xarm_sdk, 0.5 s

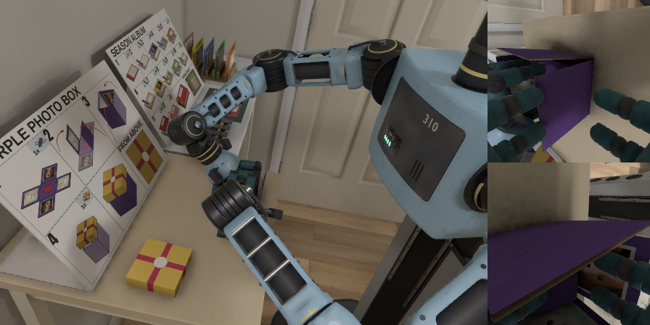R 365 -140 34, -66 22 -72, -68 23 70, 38, tips 19 -27 111, 19 27 112, -19 27 112, -19 -27 111. L 400 -74 67, -22 -69 -69, 22 65 -72, 40, tips 19 28 112, 19 -28 113, -19 -28 113, -19 28 112. Base. Camera 526 477 623, -17 -77 -61, -98 14 10
right.set_servo_cartesian([364.5, -139.6, 34.5, 135.9, 0.0, -108.3])
right.set_gripper_position(291)
right.move_thumb(18.6, -27.0, 111.3)
right.move_index(18.6, 27.4, 111.7)
right.move_middle(-18.6, 27.3, 111.6)
right.move_ring(-18.6, -27.1, 111.4)
left.set_servo_cartesian([400.3, -74.4, 66.8, -133.7, 0.3, 161.7])
left.set_gripper_position(302)
left.move_thumb(18.6, 27.5, 111.8)
left.move_index(18.6, -28.3, 112.5)
left.move_middle(-18.6, -28.4, 112.6)
left.move_ring(-18.6, 27.6, 111.9)
base.move(0.0, 0.0, 0.0)

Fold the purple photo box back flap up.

right.set_servo_cartesian([361.8, -138.9, 21.9, 135.9, 0.0, -108.4])
right.set_gripper_position(300)
right.move_thumb(18.6, -28.2, 112.3)
right.move_index(18.6, 28.0, 111.7)
right.move_middle(-18.6, 27.2, 111.9)
right.move_ring(-18.6, -27.1, 111.3)
left.set_servo_cartesian([400.2, -74.4, 64.3, -134.0, 0.3, 161.7])
left.set_gripper_position(294)
left.move_thumb(18.6, 27.9, 112.0)
left.move_index(18.6, -27.4, 111.9)
left.move_middle(-18.6, -26.8, 111.1)
left.move_ring(-18.6, 27.4, 112.4)
base.move(0.0, 0.2, 0.0)
